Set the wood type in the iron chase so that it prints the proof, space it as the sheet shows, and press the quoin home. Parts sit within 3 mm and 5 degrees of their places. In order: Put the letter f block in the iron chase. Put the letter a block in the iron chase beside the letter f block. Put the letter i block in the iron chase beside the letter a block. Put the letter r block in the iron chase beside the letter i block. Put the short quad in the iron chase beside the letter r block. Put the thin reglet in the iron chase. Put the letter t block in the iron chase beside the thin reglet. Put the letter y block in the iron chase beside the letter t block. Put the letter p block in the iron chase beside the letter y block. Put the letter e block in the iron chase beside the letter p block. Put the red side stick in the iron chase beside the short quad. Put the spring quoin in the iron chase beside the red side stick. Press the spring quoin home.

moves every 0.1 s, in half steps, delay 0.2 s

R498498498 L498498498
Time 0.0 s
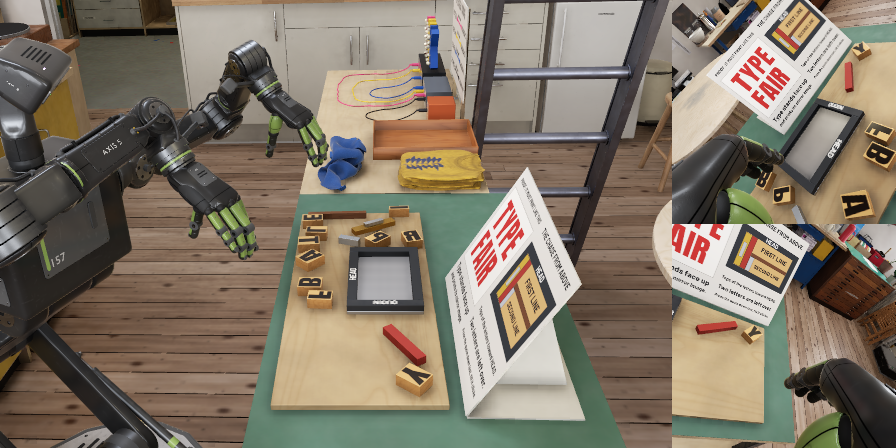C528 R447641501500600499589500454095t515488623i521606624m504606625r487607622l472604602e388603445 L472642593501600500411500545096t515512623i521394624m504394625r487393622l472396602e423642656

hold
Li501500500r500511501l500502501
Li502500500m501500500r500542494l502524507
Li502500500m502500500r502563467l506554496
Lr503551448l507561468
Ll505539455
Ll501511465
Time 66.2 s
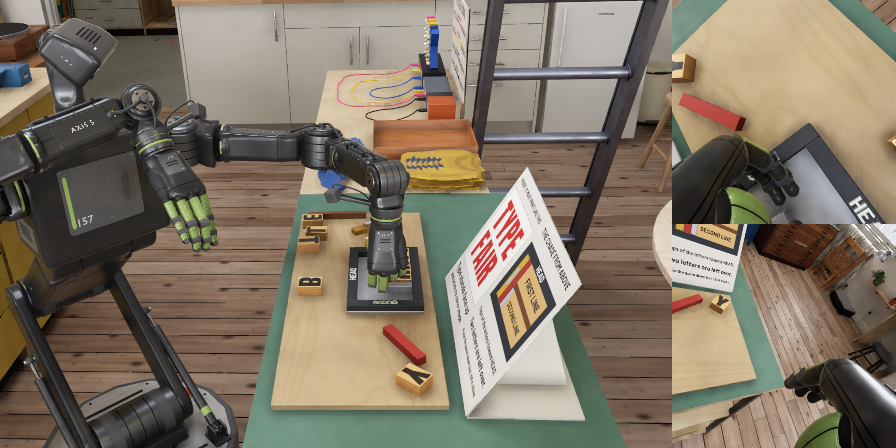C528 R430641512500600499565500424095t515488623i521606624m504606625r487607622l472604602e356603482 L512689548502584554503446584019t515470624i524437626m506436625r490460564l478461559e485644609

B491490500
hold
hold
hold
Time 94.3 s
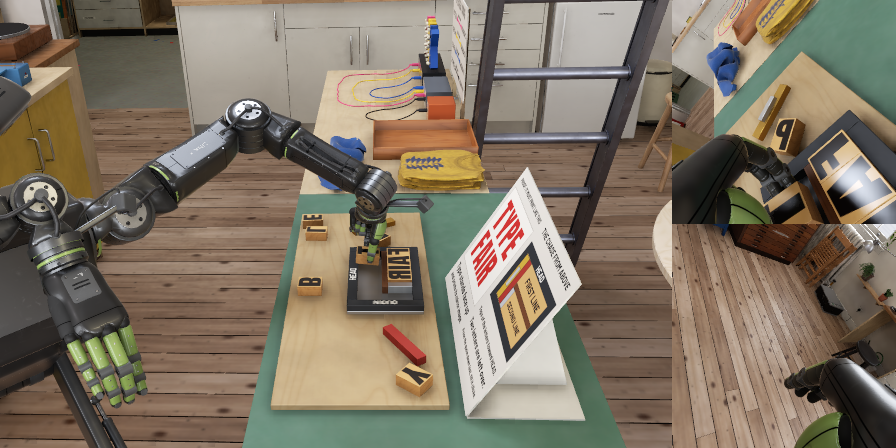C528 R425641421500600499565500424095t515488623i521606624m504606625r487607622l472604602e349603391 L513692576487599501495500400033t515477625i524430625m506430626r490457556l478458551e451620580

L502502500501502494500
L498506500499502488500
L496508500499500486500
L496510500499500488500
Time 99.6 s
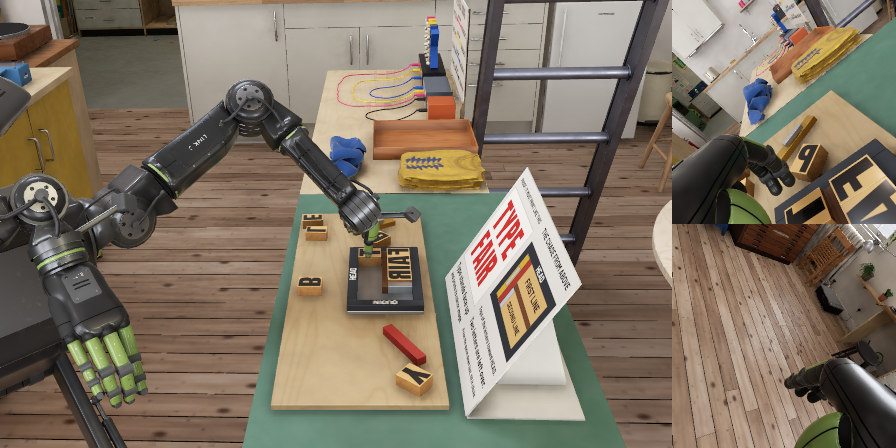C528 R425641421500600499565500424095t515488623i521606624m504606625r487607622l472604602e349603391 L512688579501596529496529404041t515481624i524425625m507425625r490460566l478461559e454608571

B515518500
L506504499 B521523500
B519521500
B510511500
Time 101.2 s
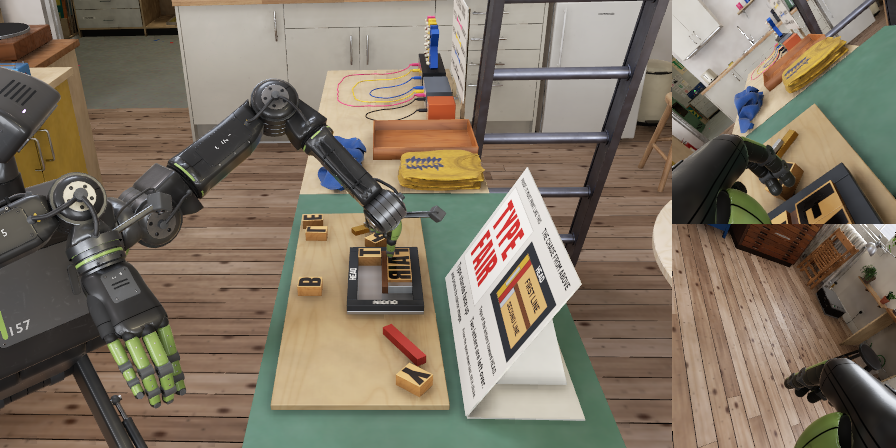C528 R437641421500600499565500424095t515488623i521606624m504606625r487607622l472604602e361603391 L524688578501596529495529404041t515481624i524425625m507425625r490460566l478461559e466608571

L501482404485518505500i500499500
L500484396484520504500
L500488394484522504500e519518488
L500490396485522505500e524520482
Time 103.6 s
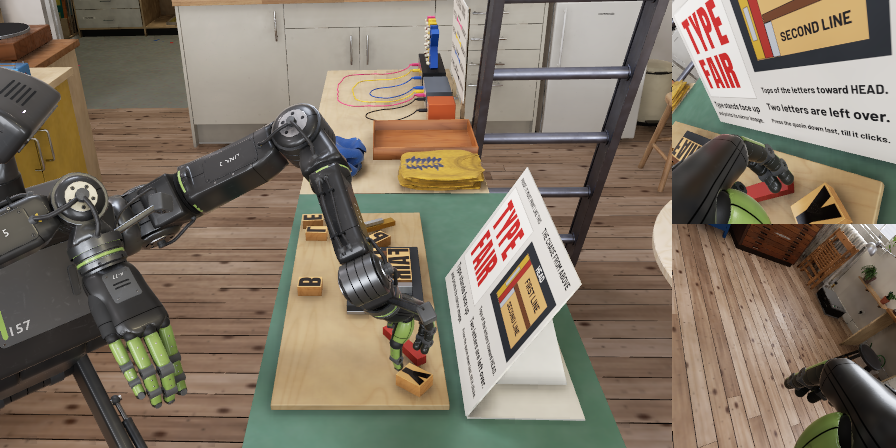C528 R437641421500600499565500424095t515488623i521606624m504606625r487607622l472604602e361603391 L526688482500600500434500425047t515484624i523422625m507422625r490460566l478461559e482606526

L505530494
L500528496
L498526500500500500500
L498518502
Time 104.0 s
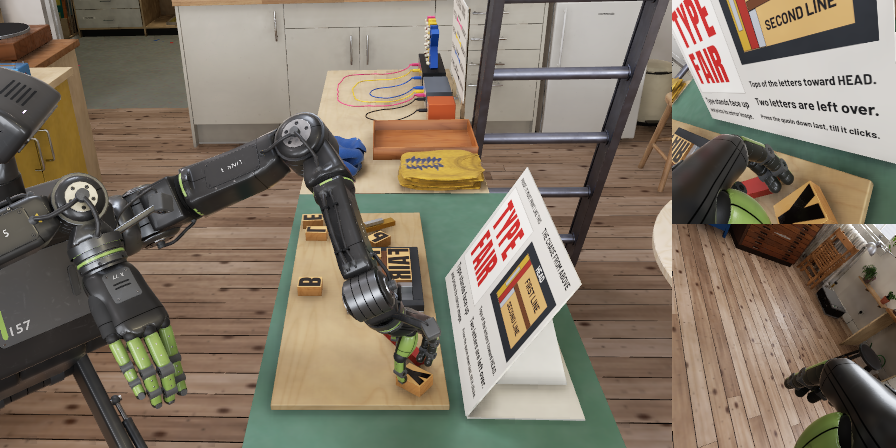C528 R438641421499600499565500424095t515488623i521606624m504606625r487607622l472604602e361603391 L527695481500600500434500424047t515484624i523422625m507422625r490460566l478461559e483609523

hold
L498498500
hold
hold
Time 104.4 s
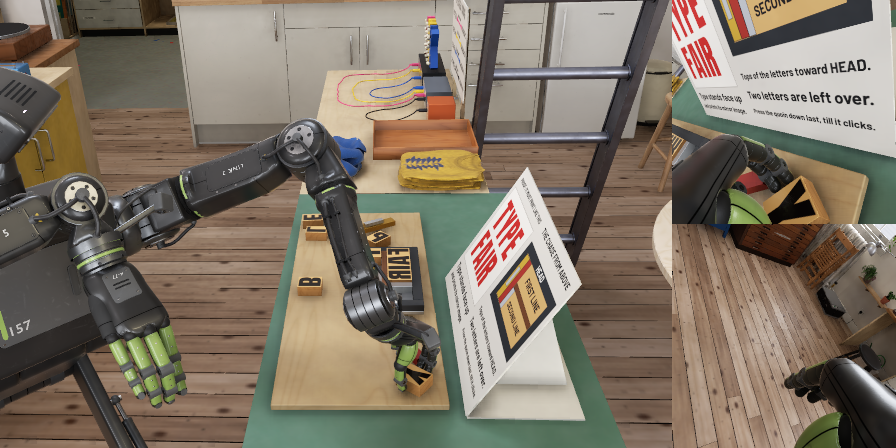C528 R437641421500600499565500424095t515488623i521606624m504606625r487607622l472604602e361603391 L527699481500600500434500424047t515484624i523422625m507422625r490460566l478461559e484611522

Lt500495500i500505500m500505500
hold
Li500505500
Lt500496500i500505500m500504500
Lt500501500i500505500m500504500
Li500500499m500501500
Lt500494499i500503499m500501499
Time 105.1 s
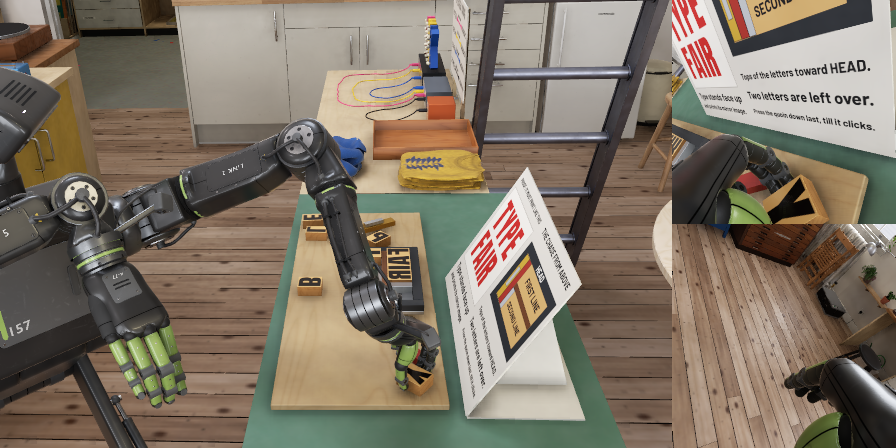C528 R437641421500600499565500424095t515488623i521606624m504606625r487607622l472604602e361603391 L528699481500600500434500424038t515480624i524428626m507427625r490460566l478461559e484611522

Lt501485498i499505499m500503499r500500497l501499498
Lt502481496i499508499m499507498
Lm499508498r500500497l501499497
Li499510498m499509497r500500497
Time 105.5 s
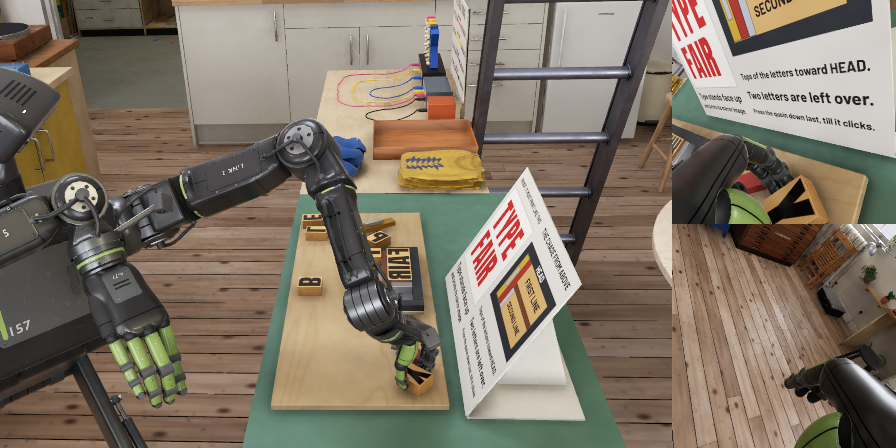C528 R437641421500600499565500424095t515488623i521606624m504606625r487607622l472604602e361603391 L527698481500600500434500425036t515479624i524428625m507428625r490460564l479461558e484611522

Ll500500498
Lt501484497r500500497l500500498
Lm500508498r500500497l500500498
hold
Lt501483496r500499497l500499498
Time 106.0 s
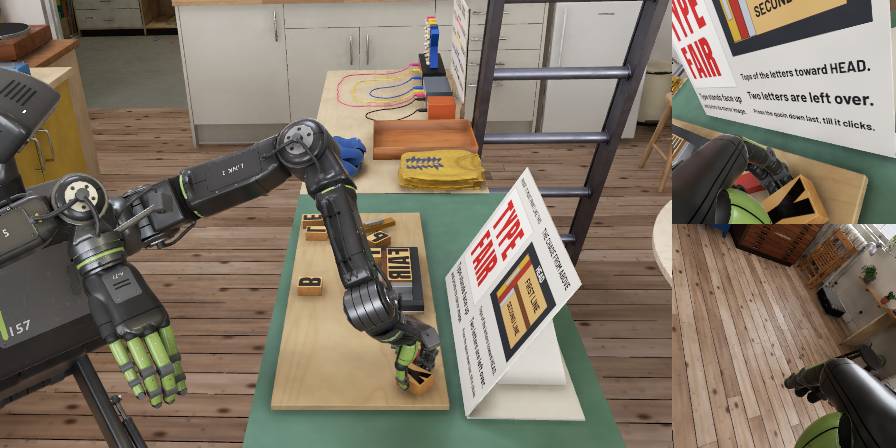C528 R437641421500600499565500424095t515488623i521606624m504606625r487607622l472604602e361603391 L528698481500600500434500425035t515479624i523429625m506429625r490460560l479460555e484611522

hold
hold
Lr500499499l500499498
hold
hold
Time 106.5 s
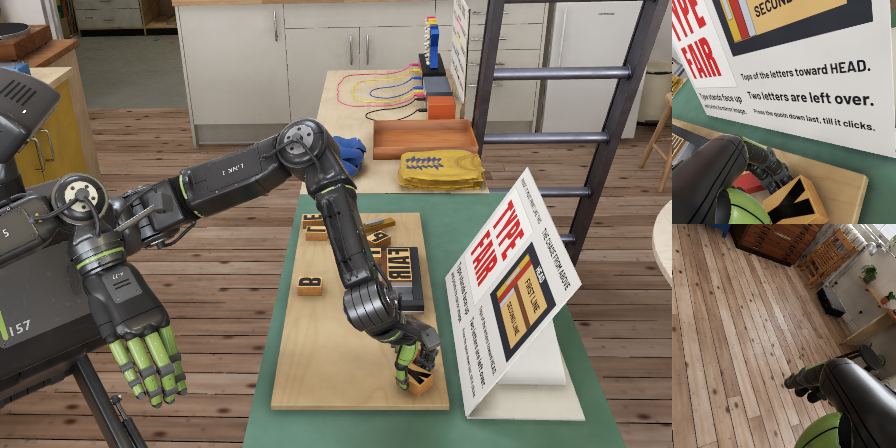C528 R437641421500600499565500424095t515488623i521606624m504606625r487607622l472604602e361603391 L528698481500600500434500424035t515479624i523429625m506429625r490458557l478459552e484611522

L496472502r499499499
L496448502
L498438500
L498444500
L498464500
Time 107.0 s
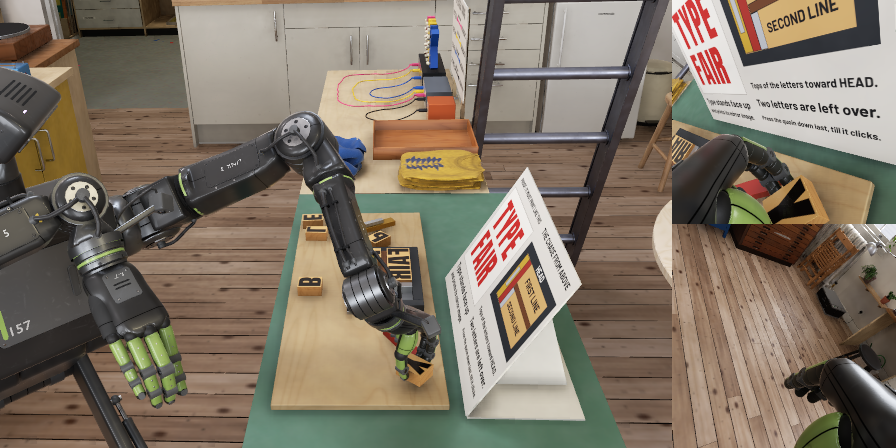C528 R438641421499600499565500424095t515488623i521606624m504606625r487607622l472604602e361603391 L527692481500600500434500424035t515479624i523429625m506429625r490457556l478458551e483608523

hold
hold
hold
hold
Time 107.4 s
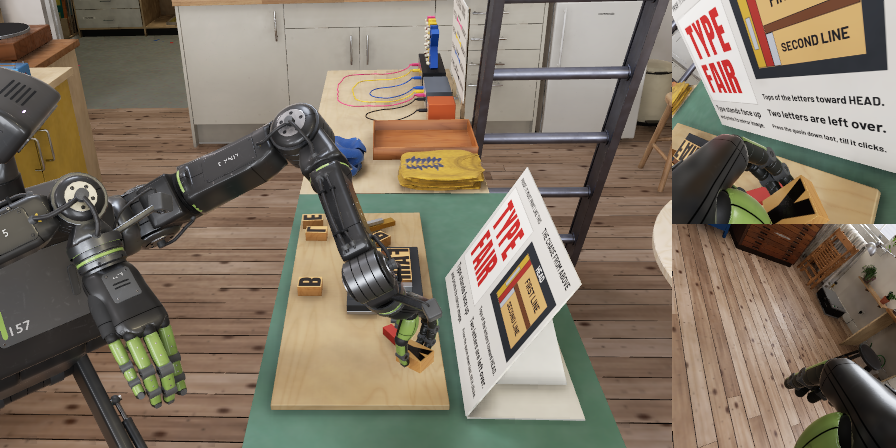C528 R437641421500600499565500424095t515488623i521606624m504606625r487607622l472604602e361603391 L527686481500600500435500424035t515479624i523429625m506429625r489457556l478458551e482605525

B496504500
B490511500
B482518500
B475525500
B468531500
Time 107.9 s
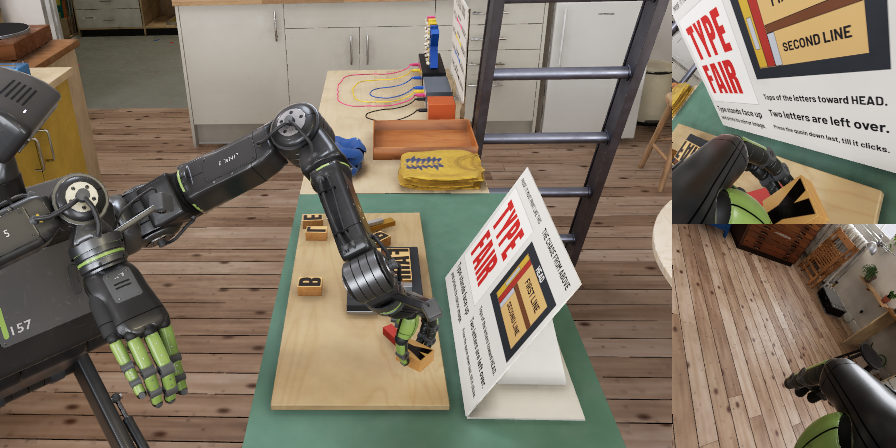C528 R438641422500600500565500424095t515488623i521606624m504606625r487607622l472604602e362603394 L528686483500600501434501424035t515479624i523429625m506429625r489457556l478458551e482605528

B463537500
B459541500
B456544499
B454546499
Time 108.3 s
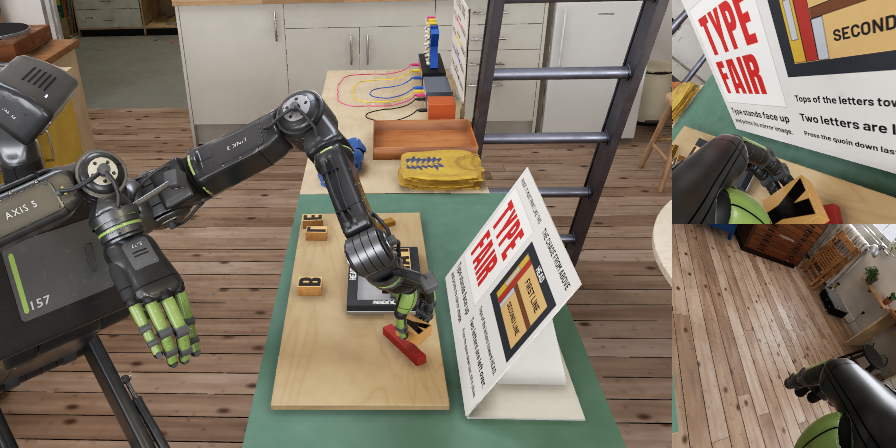C528 R439641442500600500565500424095t515488623i521606624m504606625r487607622l472604602e363603413 L529686502500600500435500424035t515479624i523429625m506429625r489457556l478458551e483605547

B452547500
B452547500
B454546500
B457543500
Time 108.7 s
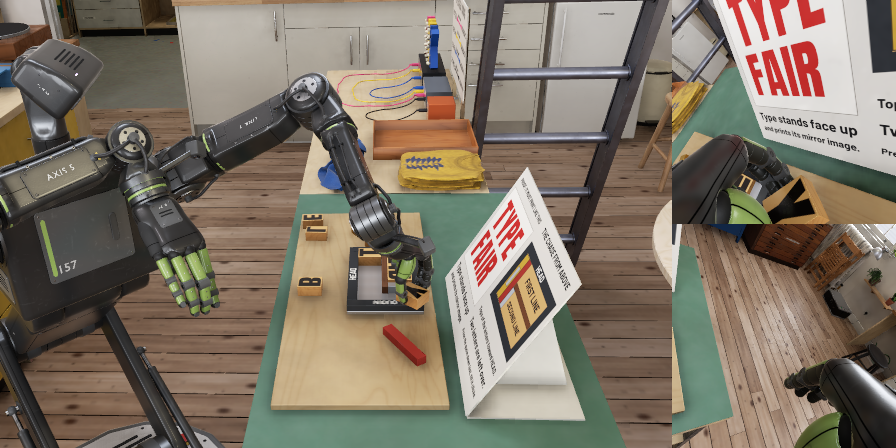C528 R441641470499600499565500424095t515488623i521606624m504606625r487607622l472604602e365603441 L531686530500600500434500425035t515479624i523429625m506429625r489457556l478458551e485605574

B462539500
B467534499
B472528499
B478521500
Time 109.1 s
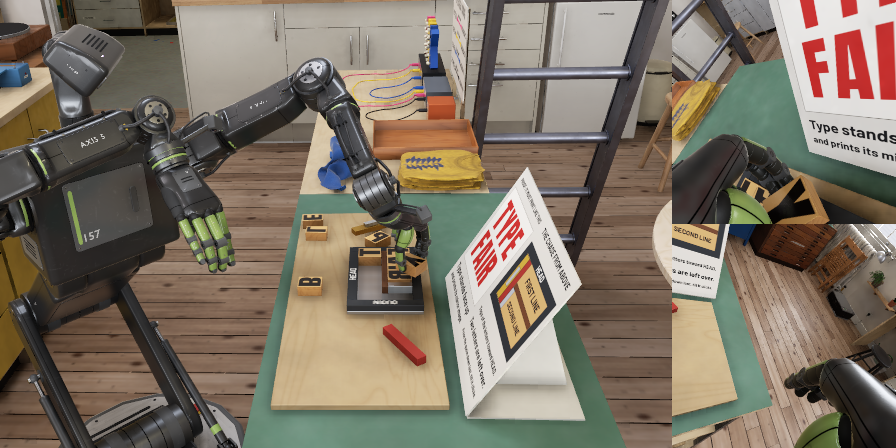C528 R443641497500600499565500424095t515488623i521606624m504606625r487607622l472604602e367603467 L533686557500600500434500425035t515479624i523429625m506429625r489457556l478458551e487605601

B485514500
B493507500
hold
hold
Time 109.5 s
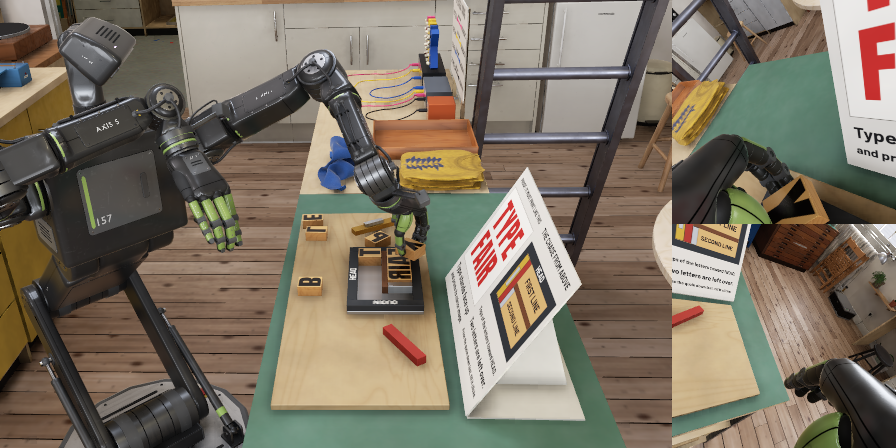C528 R444641511500600499565500424095t515488623i521606624m504606625r487607622l472604602e367603481 L534686571500600500434500425035t515479624i523429625m506429625r489457556l478458551e488605614

hold
hold
hold
hold
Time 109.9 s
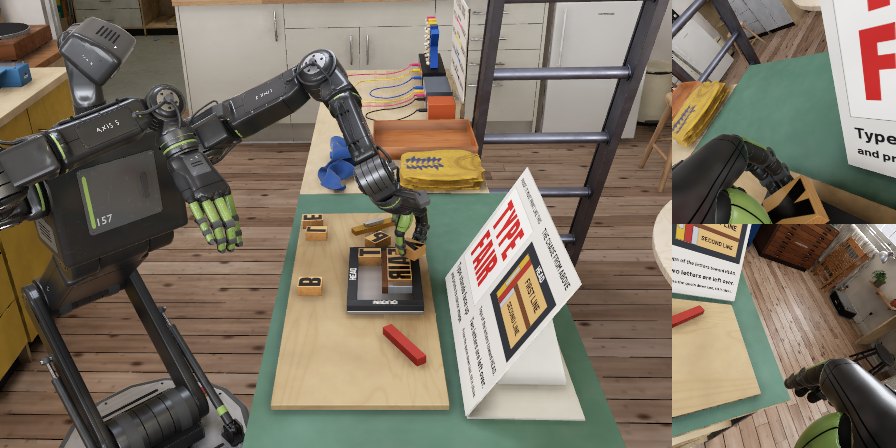C528 R444641511500600500565500424095t515488623i521606624m504606625r487607622l472604602e367603482 L534686570500600500434500425035t515479624i523429625m506429625r489457556l478458551e488605615

hold
hold
L490494497500522500500
L482492498500544500500
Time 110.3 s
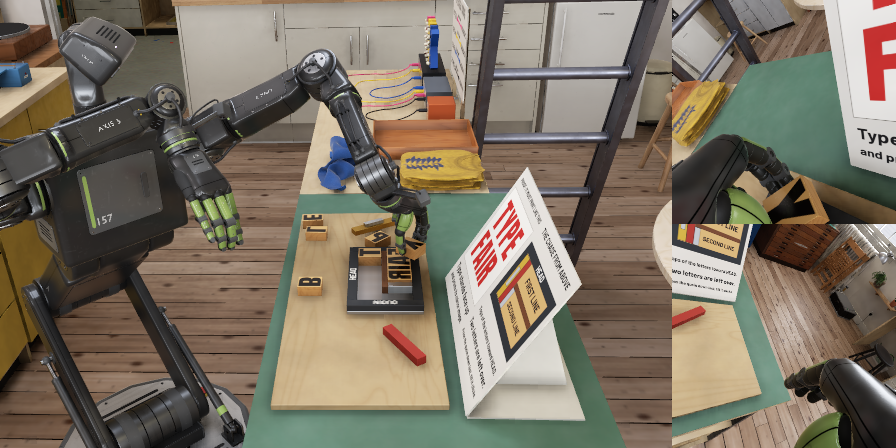C528 R444641511500600499565500424095t515488623i521606624m504606625r487607622l472604602e368603482 L534686571500600500434500425035t515479624i523429625m506429625r489457556l478458551e488605615

L476490498498562500500
L472490495498572500500
L470492493500578500500
R498498500 L471494491500578500500
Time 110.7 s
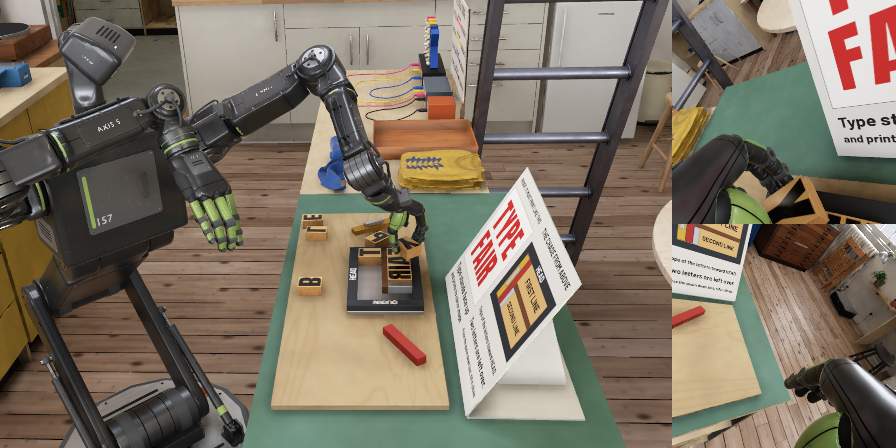C528 R444641511500600500565500424095t515488623i521606624m504606625r487607622l472604602e368603482 L531685571500600500415500447035t515479624i523429625m506429625r489457556l478458551e487604623

L471494491498578500500
L470496493498578500500
L470498493498578500500
L472500493498578500500
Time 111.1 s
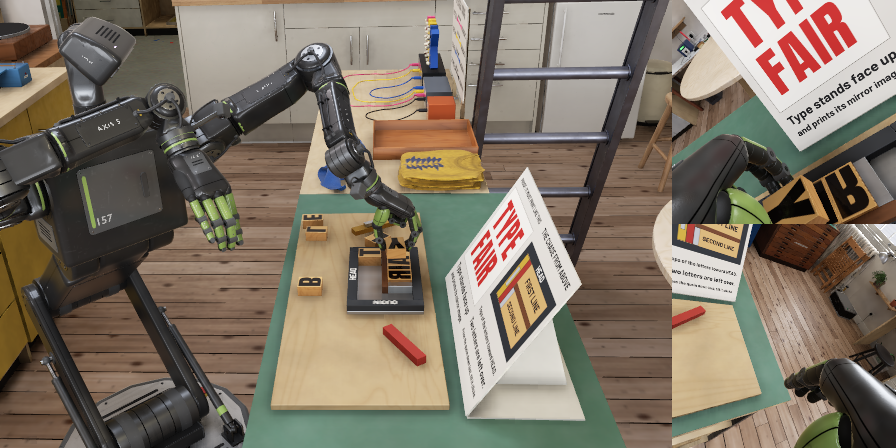C528 R444641511500600500565500424095t515488623i521606624m504606625r487607622l472604602e368603482 L525684569500600500400500503035t515479624i523429625m506429625r489457556l478458551e485609640

L472500493498578500500
L470502493500580500500t500483496
L470504493500580498500
L472504493498578498500
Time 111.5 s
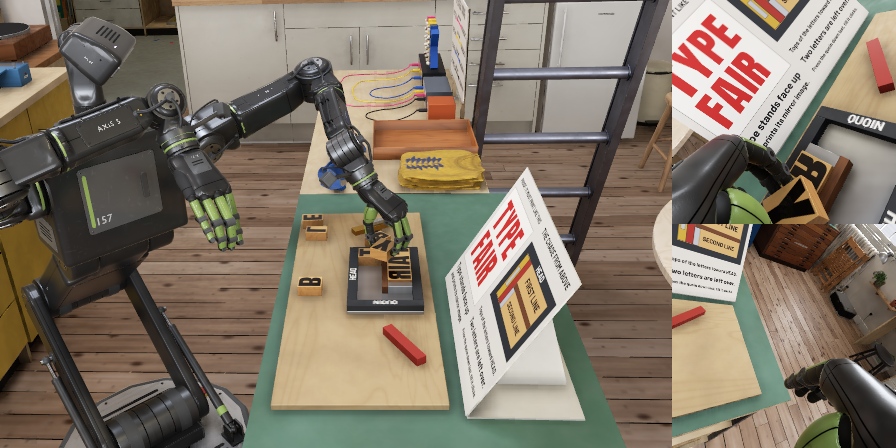C528 R444641511500600499565500424095t515488623i521606624m504606625r487607622l472604602e368603482 L520685568499600500419500558035t515479624i523429625m506429625r489457556l478458551e483621656

L472506493498578500500
L474508494500578500500
L478508494500568498500
L480504494498552498500
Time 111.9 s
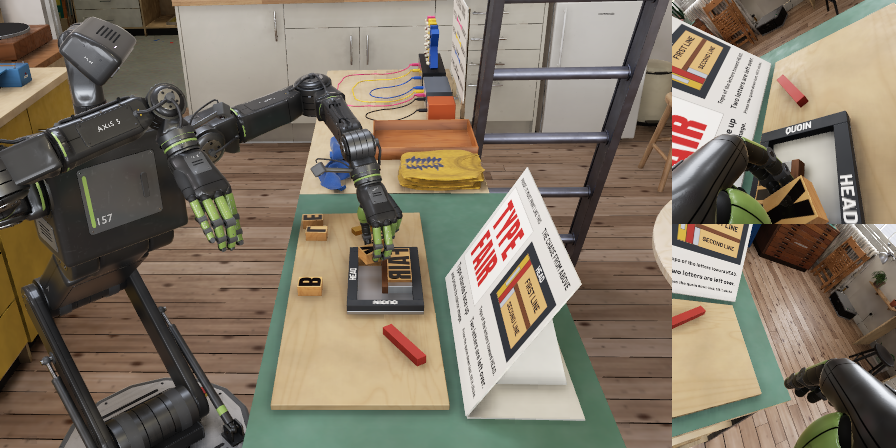C528 R444641512500600499565500424095t515488623i521606624m504606625r487607622l472604602e368603482 L513687566499600500472500596035t514479624i523429625m506428625r489457556l478458551e482629659

L486502497498530500500
hold
L498496502500502500500
hold
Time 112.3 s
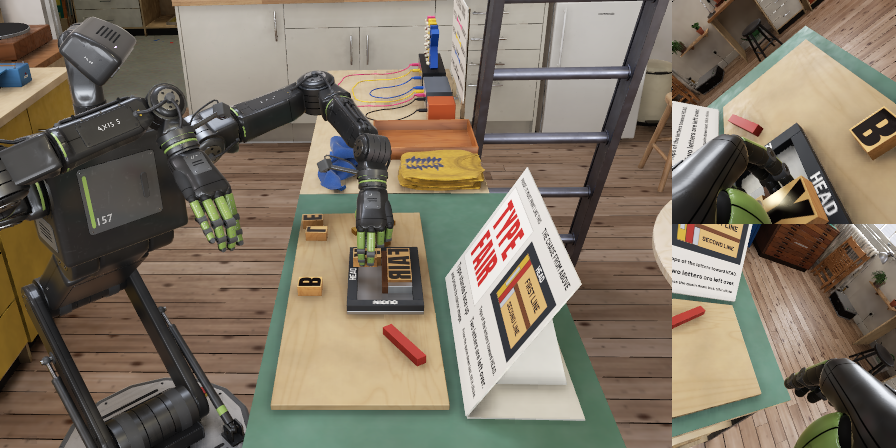C528 R444641511500600499565500424095t515488623i521606624m504606625r487607622l472604602e368603482 L510688565500600499503501600035t514479624i523429625m506428625r489457556l478458551e483628657

hold
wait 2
L498500502
Lt502483496
hold
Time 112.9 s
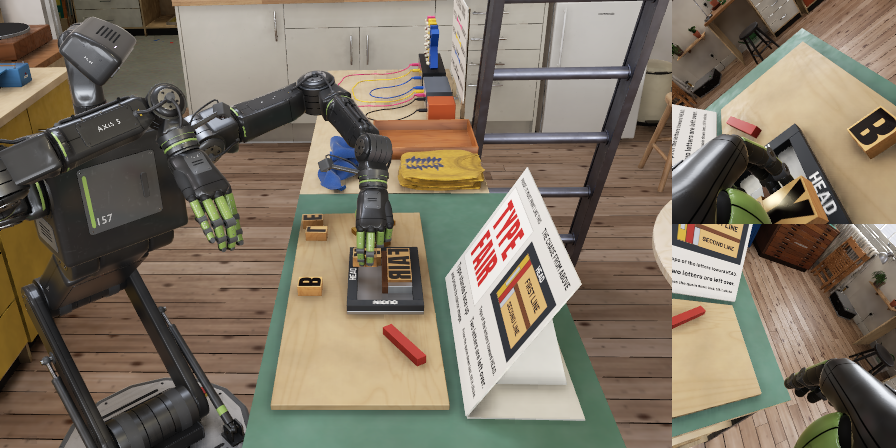C528 R444641511500600499565500424095t515488623i521606624m504606625r487607622l472604602e368603482 L510688565500600499504501600035t514479624i523429625m506428625r489457556l478458551e484628657

hold
L498500502502500502500
L502504502501498508500
L506506501501496512500
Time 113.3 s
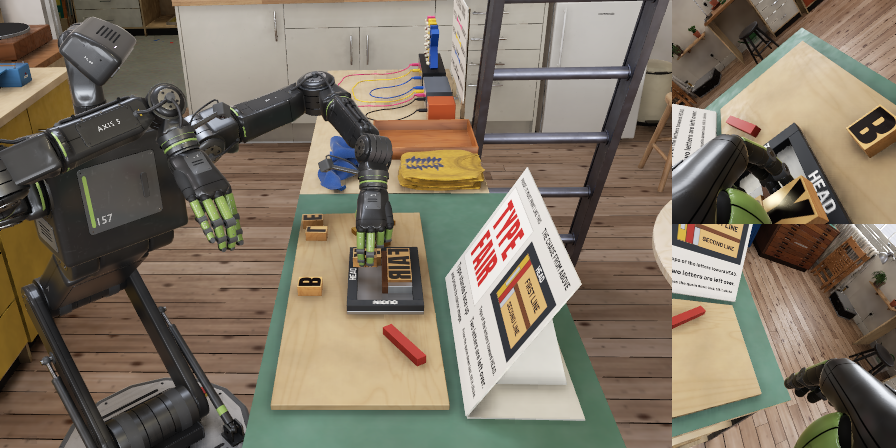C528 R444641511500600499565500424095t515488623i521606624m504606625r487607622l472604602e368603482 L510688565499600500504501600035t514479624i523429625m506428625r489457556l478458551e483628657

L506506501501496512500
L504506500501498510500
L502508502
L500508502500500502500
